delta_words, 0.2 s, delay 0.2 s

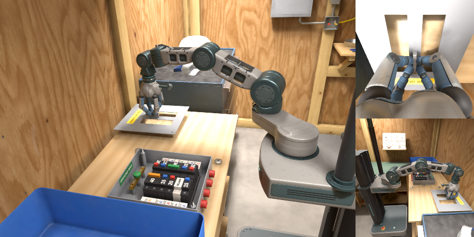R -159 627 1257, 0 100 1, -87 0 -49, 12, tips 0 -15 156, 16 0 157, 0 16 156, -16 0 157. Base. Camera 704, -3 47 88, 100 6 0

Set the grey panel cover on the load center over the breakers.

R right 13 up 62 near 84 close 12t500530479i458500464m500458465r543500463 B500500500
